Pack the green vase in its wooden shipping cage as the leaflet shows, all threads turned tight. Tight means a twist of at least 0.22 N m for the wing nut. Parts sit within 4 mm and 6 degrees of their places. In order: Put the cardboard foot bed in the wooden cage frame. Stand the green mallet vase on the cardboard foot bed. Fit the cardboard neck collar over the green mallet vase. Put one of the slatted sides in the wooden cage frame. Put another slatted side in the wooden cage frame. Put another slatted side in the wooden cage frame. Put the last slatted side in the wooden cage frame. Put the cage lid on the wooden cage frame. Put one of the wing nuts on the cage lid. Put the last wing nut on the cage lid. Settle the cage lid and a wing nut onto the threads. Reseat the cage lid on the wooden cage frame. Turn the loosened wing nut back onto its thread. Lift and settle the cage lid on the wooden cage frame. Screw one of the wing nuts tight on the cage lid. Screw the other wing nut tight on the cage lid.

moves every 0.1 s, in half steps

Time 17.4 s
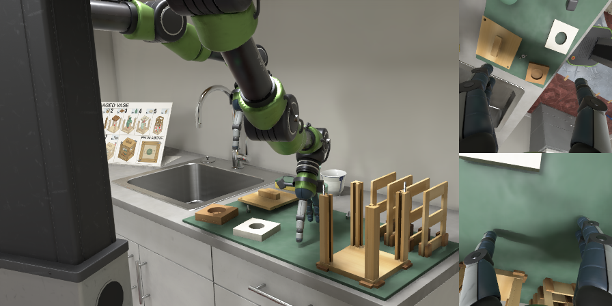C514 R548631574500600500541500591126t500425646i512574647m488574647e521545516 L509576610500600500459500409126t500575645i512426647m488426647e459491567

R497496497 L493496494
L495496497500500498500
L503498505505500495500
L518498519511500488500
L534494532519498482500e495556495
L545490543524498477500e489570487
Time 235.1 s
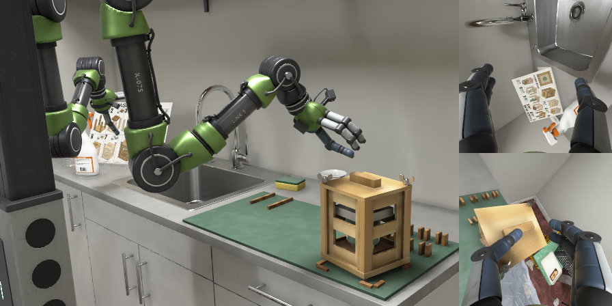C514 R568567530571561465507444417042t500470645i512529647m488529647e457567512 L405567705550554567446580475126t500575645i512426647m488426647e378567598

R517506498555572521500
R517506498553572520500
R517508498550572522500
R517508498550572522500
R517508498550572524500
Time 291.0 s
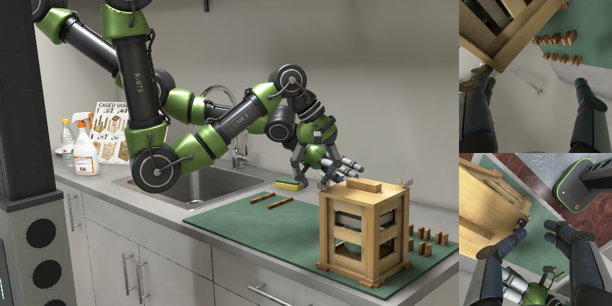C514 R546585530494600500400494506028t500477646i512522647m488522647e457567512 L575596562576550459508556583126t500575645i512426646m488426647e449533582

R512504494500518498500
R514500493500528498500t500499500
R515498489500538500500
R511498488500540500500t500498500
R507498487500542500500t500497500
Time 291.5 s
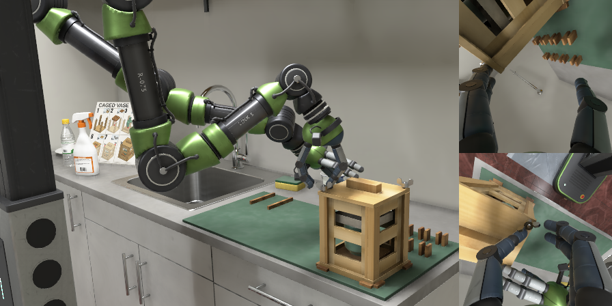C514 R549586528494600502404494528027t500478645i512522647m488522647e460567513 L575597562576550459508556583126t500575645i512425647m488426647e449533582

R501498486500542500500 Li500504501
R499498485500542500500
R495498487500542500500
R491498488498542500500
R488498489498542500500
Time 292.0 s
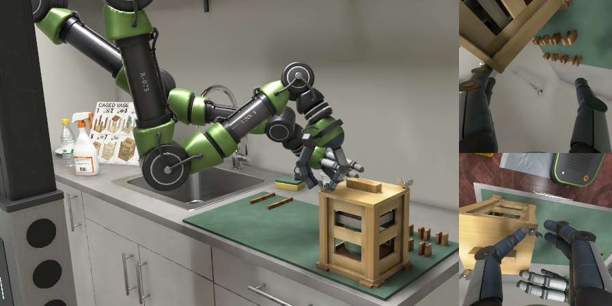C514 R549586526495600504418494557029t500476645i512522647m488522647e462567513 L575597562576550459508556583126t500575645i512426646m488426647e449533582

R485498493500542500500
R482498496500542500500 Li500504501
R482498500500542500500
R481498504500542500500t500501500
R482498508500542500500t500502500
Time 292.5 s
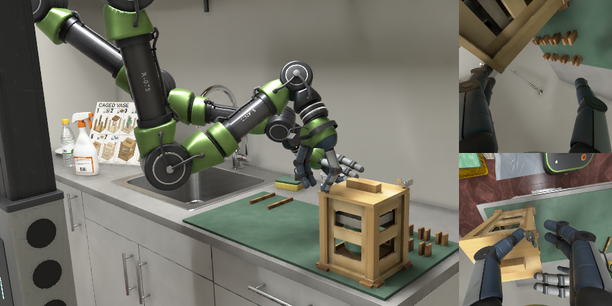C514 R547586525497600505439494579030t500474646i512522647m488522647e463566514 L575597562576550459508556583126t500575645i512426646m488426647e449533582

R483498512500542502500 Li500504502
R486492509t500503500
R491478504500502502500t500504500
R492468498500470500500
R492464498500442500500t500505499
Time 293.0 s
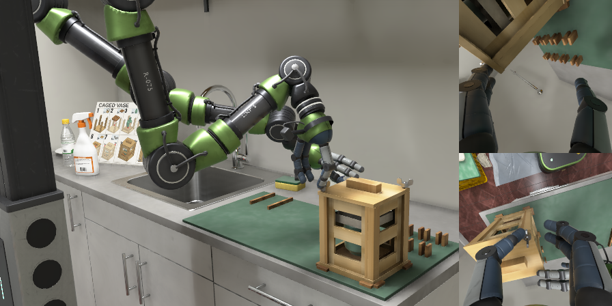C514 R545582526496600505443494582029t500475646i512522647m488522647e464566515 L575596562576550459508556582126t500575645i512426647m488426647e449533582

R494472509500420500500
R502482525500406500500
R509496531500402498500t500499500
R509508523500404498500
R504516509500418498500
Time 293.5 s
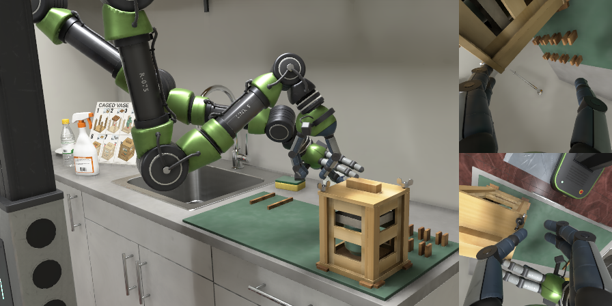C514 R546581531494600501404494528027t500478645i512522647m488522647e461567514 L575596562576550459508556583126t500575645i512426647m488426647e449533582

R500520500502438498500
R497522495502462498500
R497522497502480498500
R500518498500498500500
R507510495500510500500
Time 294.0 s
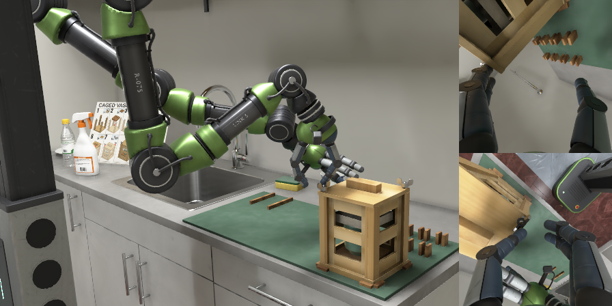C514 R546585530494600501400494506027t500478646i512522647m488522647e457567512 L575596562576550459508556583126t500575645i512426647m488426647e449533582

R514504493500524500500
R516500491500534500500t500499500
R513500489500542500500
R511498486500546500500t500498500 Li500505502
R506498485498548500500t500497500
